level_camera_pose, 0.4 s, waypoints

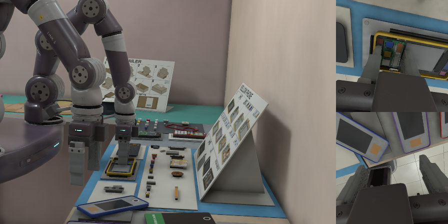R -168 333 964, 0 100 0, -18 0 -98, 94. L -124 435 1413, 0 100 0, -1 0 -100, 37. Base. Camera 455, 1 19 98, 100 -5 0
R458583491500600500482500402094 L469609603500600500499500400037 B500500500

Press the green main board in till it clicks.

L469606603500600500498500400012
